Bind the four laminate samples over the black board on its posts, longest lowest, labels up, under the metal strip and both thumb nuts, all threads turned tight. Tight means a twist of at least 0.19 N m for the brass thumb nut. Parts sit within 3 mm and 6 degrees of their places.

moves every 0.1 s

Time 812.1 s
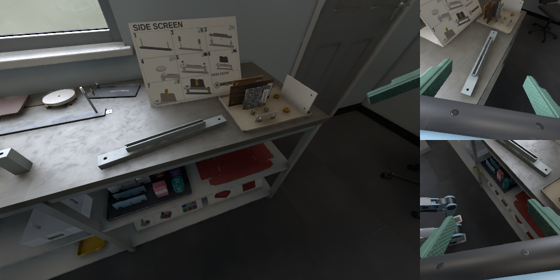C547 R560534287428568515507486599110e640554249 L422527294565551557562508422110e356553217 E496547

hold
R500498500 L500498500
R500493499e501492498 L500493499e499491497
R500487499e501485497 L500487499e499483495
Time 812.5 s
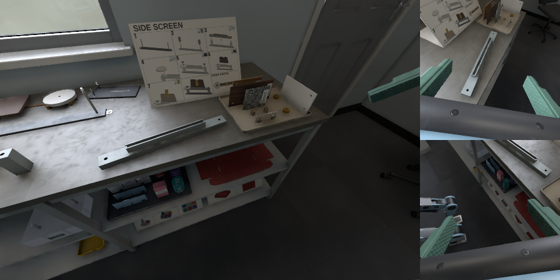C547 R560533287428568514507486599110e640554249 L422526294565550557562508422110e356553217 E496547

R500481499501500500500e500481498 L500481499e499476493
R500477500e499478500 L500476500501500500500e499469492
R500474500e499476502 L500474500e499466490
R500476500e499478502 L500477500e499469492
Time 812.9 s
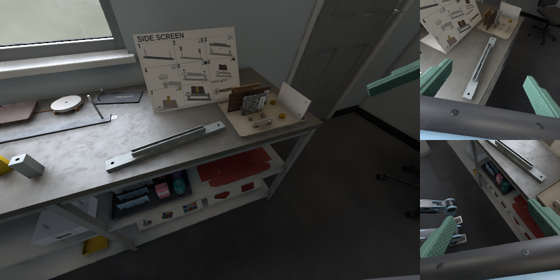C547 R560532290428568515507486599110e640554252 L422524296565550557562509422110e355549215 E496547

R500481500e499482501 L500481500e499475495
R500485500e499486500 L500484500e500480496
R500485500e499485499 L500484500e500480496
R500482500e499482499 L500481500e500475495
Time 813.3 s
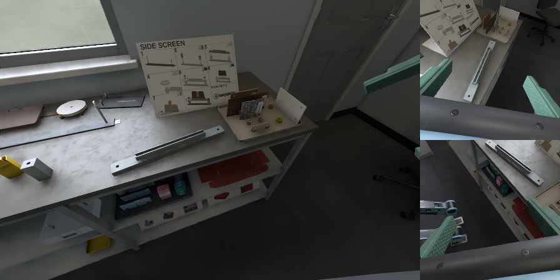C547 R560532292428568515507486599110e639554254 L422524298565550557562509422110e355546215 E496547

R500479500e499480500 L500479500e500472495
R500479500e499480500 L500478500e500473495
R500480500e499480500 L500479500e500477498
R500481501e499482499 L500481500e501483501
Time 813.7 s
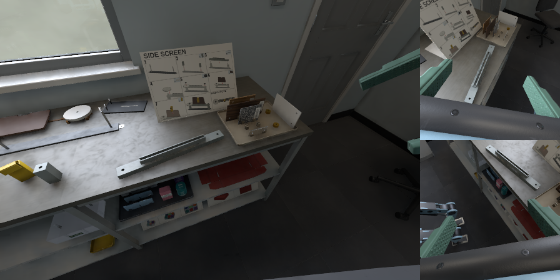C547 R559532294428568515507486599110e639554256 L422524300565550557562509422110e355543216 E496547

R500481500e499481498 L500481501e501485503
R500478500e499478498 L500478501e501484506
R500479500e499478498 L500479500e501484505
R500481501e499480498 L500482500e501485503
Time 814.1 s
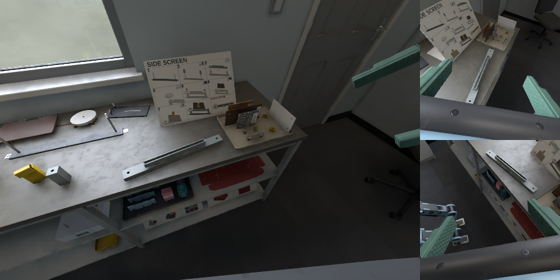C547 R559533298428568515507486599110e638555259 L422525304565550557562509422110e355547221 E496547

R500485501e499483496 L500486501e501485500
R500491501e500486493 L500492501499500500500e501485497
R500498501499500500500 L500498501e500493496
Le500499499
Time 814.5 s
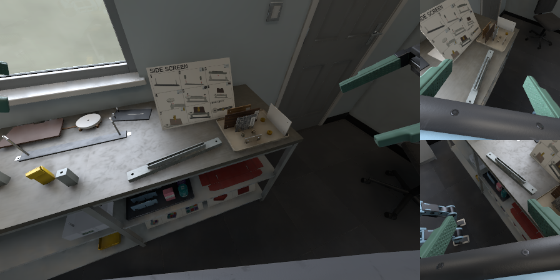C547 R559537301428568514507487599110e638557260 L421530308565551557562508422110e355549223 E496547

hold
hold
L500499500
hold
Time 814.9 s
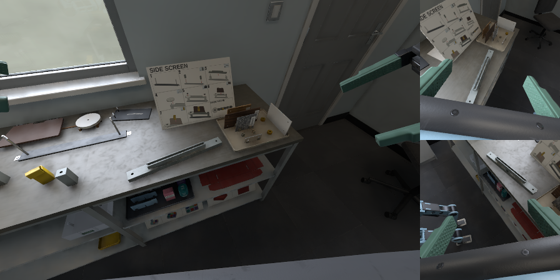C547 R559536301428568514507487599110e638557260 L421529307565550557562508422110e355549223 E496547

B506498498
B517496495
B529493491
B539489487
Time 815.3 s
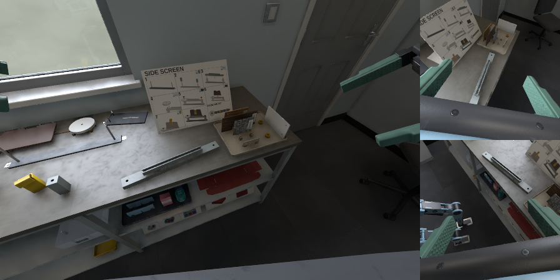C546 R559536301428568515507486599110e637557259 L421529308565550557562508422110e355549221 E496547

B548487484
R501500501500500500500 B555485483
R500500501 B560484481
B562483480
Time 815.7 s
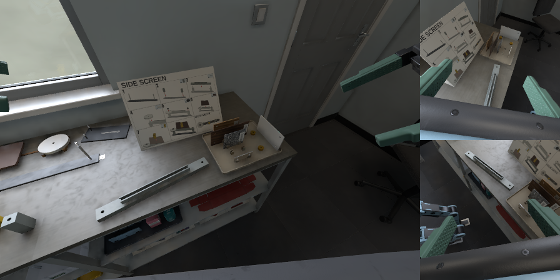C547 R559536301428568515507486599110e637557258 L421529307565550557562508422110e355549219 E496547

B561483480
B559483481
B555485483
B548487485
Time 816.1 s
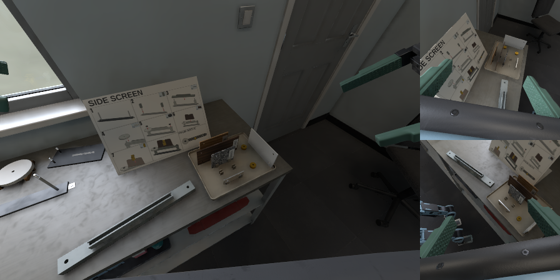C547 R559537301428568514507487599110e637556258 L421529307565551557562508422110e354549220 E496547

B539490487
B529492490
B517495494
hold
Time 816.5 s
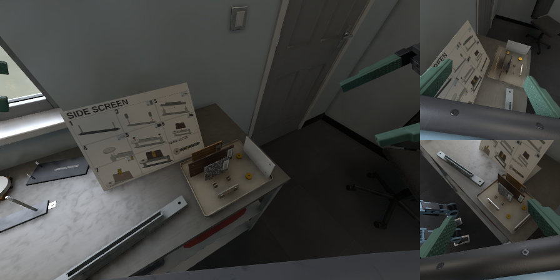C547 R559537301428568514507487599110e637556259 L421529307565551557562508422110e355549222 E496547

hold
hold
hold
hold
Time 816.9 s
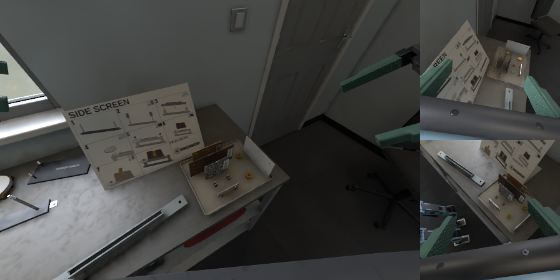C547 R559536301428568514507486599110e638557260 L421529307565550557562508422110e355549224 E496547

hold
hold
R499501500500499500500 L499500499500499500500
R496507506499496499500 L498500501497495499500
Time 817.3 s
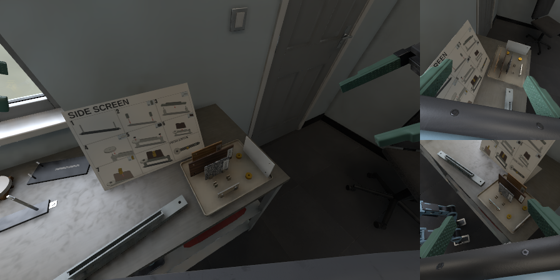C547 R559537301428568513506487599110e637557261 L421529308564551557563508423110e355549223 E496547

R492515513498492497482 L497500504493490498500
R487525523498489496500 L493501507490483498500
R482534531498489496469 L488503508487477498500
R480538535499491497500 L484504509486475499500
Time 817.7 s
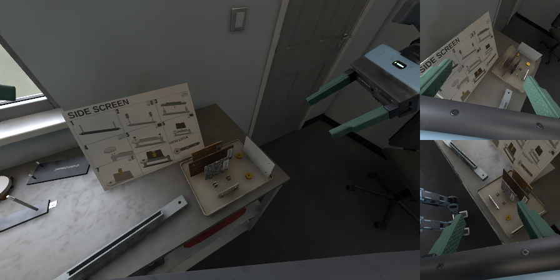C547 R552549312430572500490490599078e630562271 L417530310549559564582494443110e355547226 E496547

R480538535499492497486 L481507511487474500500
R480539535499493497500 L477510512488473500500
R479539536499493497488 L473514513489473501500
R479539535499494497500 L469518513489474502500
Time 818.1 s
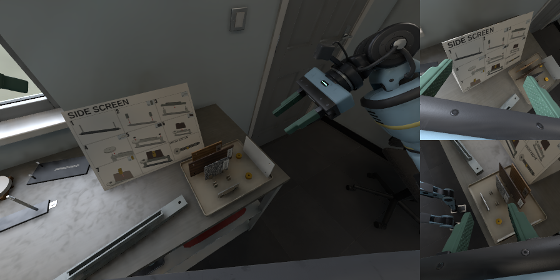C547 R543565328434574491478493597054e618569282 L406535316521571567598488481110e357547234 E496547

R480539534499494498488 L466522514490473502500
R480540534500494498500 L463527514491472503500
R480541533500493497490 L460532514492472503500
R480541532499493497500 L458537513493473504500
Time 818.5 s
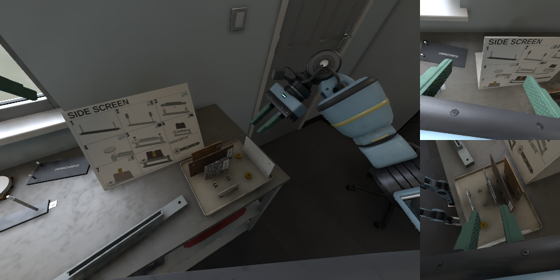C547 R534583342438576482467495594032e604573290 L390547322492580560597492524110e358548238 E496547

R480542530499493497500 L457540512494473504500
R480544527499492497500 L458541512495474503500
R482545522499492497500 L460542511496476503500
R486538514500493497500 L461543510497477503500
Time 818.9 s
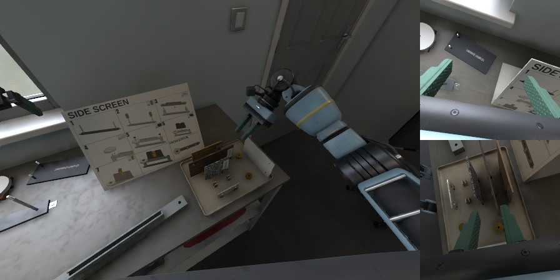C547 R526602353443578473456499590032e588573297 L372565327467583546581500559110e359552239 E496547

R490528506500494498500 L462544508498477503500
R495514502500496499500 L464544508498477503500
L465545508498478502500
L466546507499478502500
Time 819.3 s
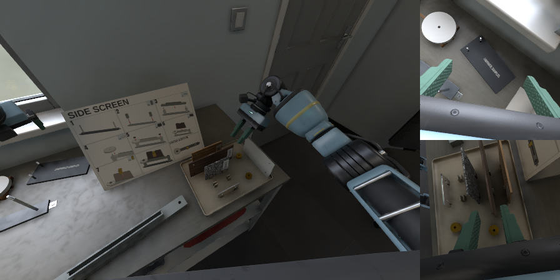C547 R524607354446579470451500587032e582573299 L356584330452583529556504583110e361558242 E496547

L467548506500477502500
L469549506500476501500
L471549505500475501500
L473549505501475500500
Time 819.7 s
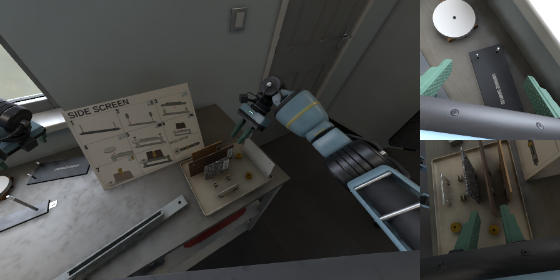C547 R524607354446579470452500587032e582573299 L342605332443582509522505597110e366566250 E496547

L477548504502475499500
L482546503502475499500e520508526
L487543503503477499500e521504528
L491534503503482499500e519503524
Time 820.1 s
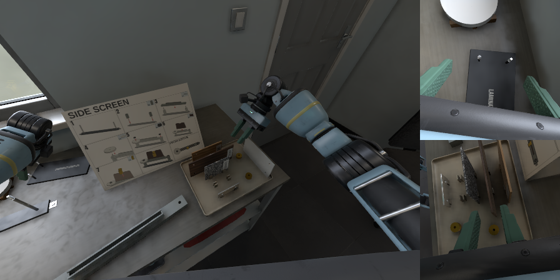C547 R524607354446579470452500588032e582573299 L335624334444582491486501599110e375571262 E496547

L496526502502488499500e515501518
L498514501
L499503501501499500500
L500501500
hold
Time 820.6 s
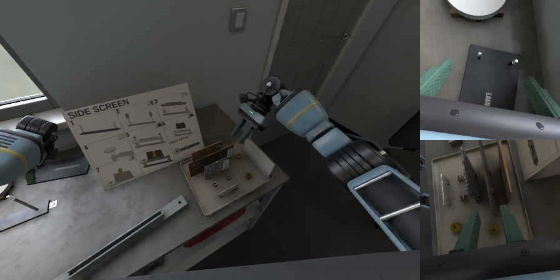C547 R524607354446579470452500588032e582573299 L334629334445583488478500598110e379571266 E496547

R500501500 L501501501
L502503502
L503506504500499500500
L503510506
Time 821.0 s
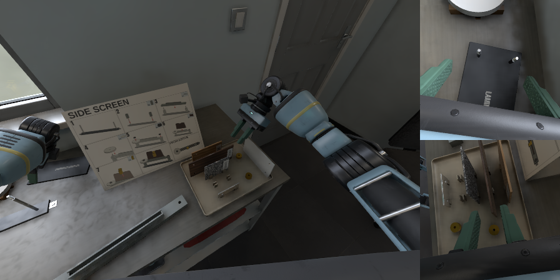C547 R524608354446579470452500587032e582573299 L334630335445583488478500598110e381572268 E496547

L503511506500499500500
L502509504
L501506502e503497505
hold
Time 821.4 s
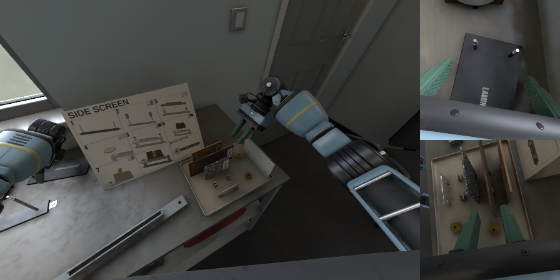C547 R524608354446579470452500587032e582573299 L335634337445583487477500597110e384572271 E496547

hold
hold
hold
L500502500
L500504500
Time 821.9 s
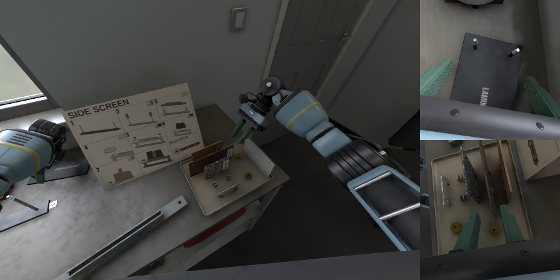C547 R524607354446579470452500587032e582573299 L335635337445583487477500597110e384572271 E496547

L500504500
L500504500
L500504500
L500504500
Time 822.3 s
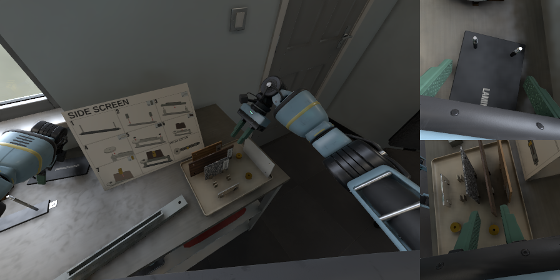C547 R524607354446579470452500588032e582573299 L335637337445583487477500597110e385572272 E496547

L500504500
L501504500
L500500500
hold
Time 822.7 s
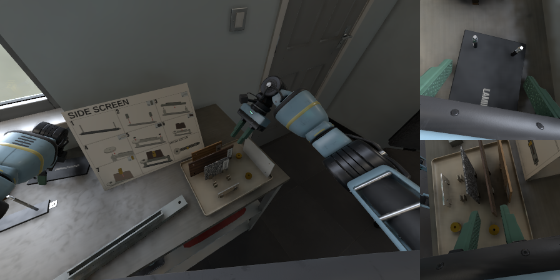C547 R524608354446579470452500588032e582573299 L335637337445583487477500597110e386573272 E496547

hold
hold
hold
hold
L501500499
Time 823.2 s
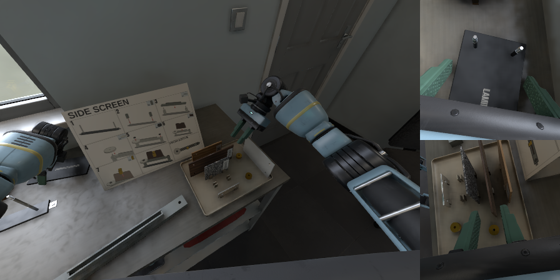C547 R524608354446579470452500587032e582573299 L335637337445583487477500597110e385573272 E496547

L501499498500499500476
hold
hold
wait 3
L501500497500498500500
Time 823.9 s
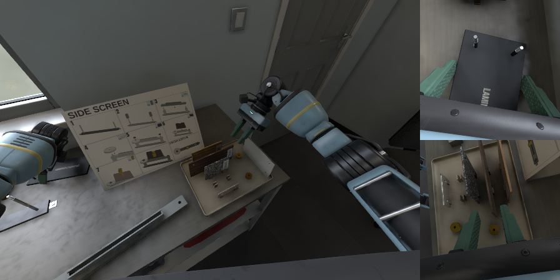C547 R524607354446579470452500588032e582573299 L335637336445583487476500597099e385573271 E496547

L502500494500496500500
L503500490500493500500
L504500487500491499500
L504500486500490499500
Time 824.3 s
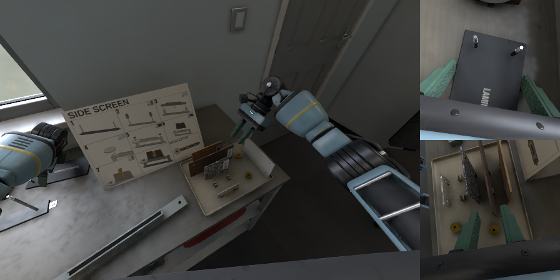C547 R524607354446579470452500588032e582573299 L337637332447583482467500595099e383573270 E496547

L505500486500490499500
L505500487500490499500
L504500487500490499500
L503500489500492499500
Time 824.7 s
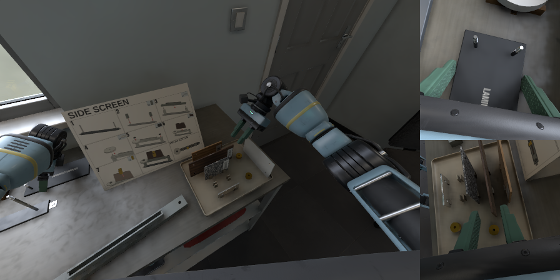C547 R524608354446579470452500588032e582573299 L338637327450583474454500589099e382574267 E496547

L503500492500495499500
L502500496500497499500
hold
hold
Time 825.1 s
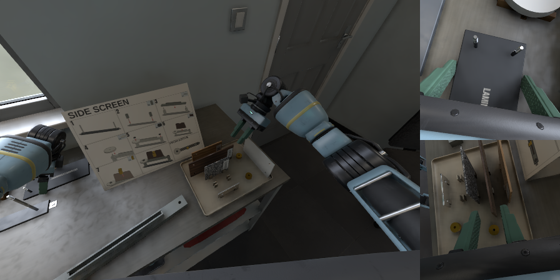C547 R524608354446579470452500588032e582573299 L339637325452583472450500586099e381574267 E496547

R498505499 L500500499500500500511
R496512498 L500498499
R494517497 L500492500
R493519496 L500486500
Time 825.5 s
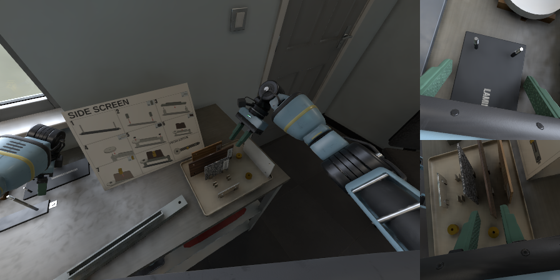C547 R522612353446579470452500588032e581575299 L339636324451583472449500586110e380574266 E496547

R493521496 L500483500
R493520496 L500484500
R494515497 L500490501
R496512498
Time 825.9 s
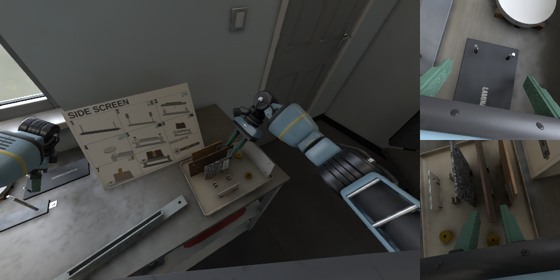C547 R519620351446579470452500588032e580579297 L339629324451583472450500586110e378571265 E496547

R499506499 L500500500
R500502500
hold
R500500500501500500468
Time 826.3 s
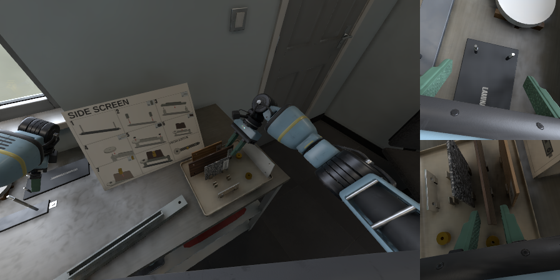C547 R519622351446579470452500588032e580580297 L339629324452583472450500586110e378571265 E496547

hold
hold
hold
hold
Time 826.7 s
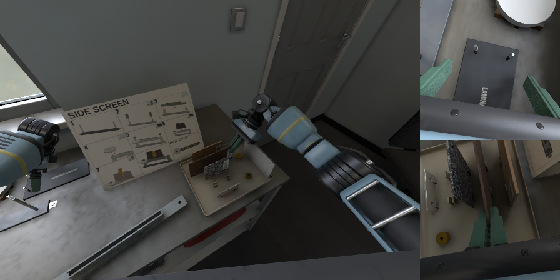C547 R519622351446579471452499588004e580580297 L339629324452583472450500586110e378571265 E496547

hold
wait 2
R500492500 L501499501502504499500
R500483500 L503495502504510498500
R498472499 L510486501507515497500
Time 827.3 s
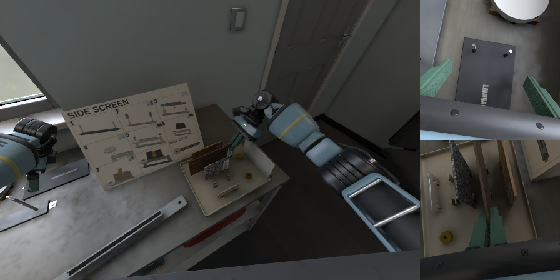C547 R519617351446579471452499588004e581579297 L340628325451585480458497591110e375571261 E496547

R496465499499501501500 L518478500509517497500
R493465498495506503500 L525471498508518497500
R491470497490512504500 L530466497508517497500
R487473495487515505500 L533462497507516497500
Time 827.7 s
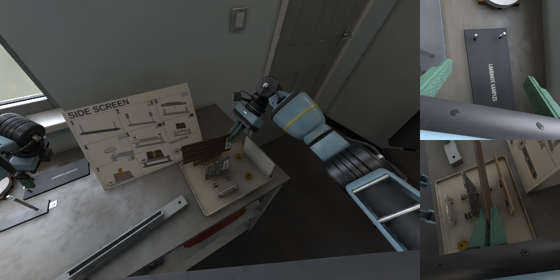C547 R516603350440574470463507593004e582575298 L352615324452588504483486598110e365567247 E496547

R482473493486517506500 L534460496507515497500
R476473490485519507500 L536458496507515497500
R471471488484520507500 L538457496507515497500
R467470485483519506500 L539456497506514498500
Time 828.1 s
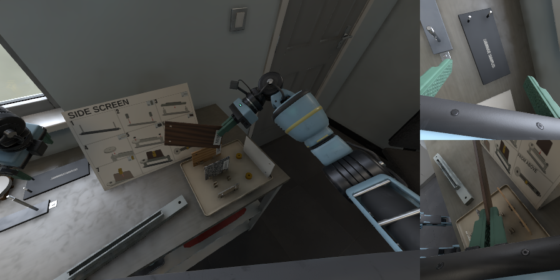C547 R505590345425561474488527596004e583579297 L368597322458588524505476597110e360560240 E496547

R464470483483519506500 L538457497506514498500
R462472481484518505500e493514494 L538457497506514497500
R461473479484517505500 L538458496506514497500
R459475476485516505500 L539458497506514497500
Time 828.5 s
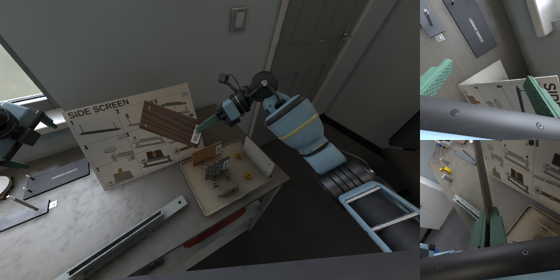C547 R488578337415550481510549586004e580584295 L385578321468586540524467591110e359556240 E496547

R459477475485515504500 L541458499507515497500
R459479474486515503500 L543457500508517497500e503491512
R460480473487514503500 L544459501508518497500e504491514
R461481472487513502500 L543465505510521496500
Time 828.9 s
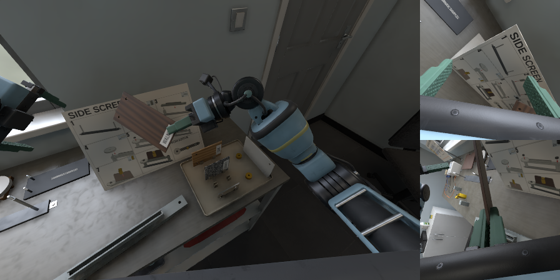C547 R471569325410543490525567570004e575587294 L404560321485581556545455577110e361553245 E496547

R462483471487512501500 L541473510511524496500
R463484471488512501500 L530486512510521497500
R464484471488512501500 L517497512508516497500
R465486471488512499500 L507503508504509498500
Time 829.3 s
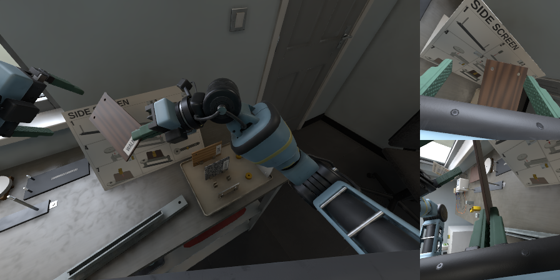C547 R455562312409542498536579551004e565586295 L415556326505573568561444556110e361554246 E496547

R467488471488512498500 L502502503502504499500
R473490475491509499500
R480492480496505500500
R488496488
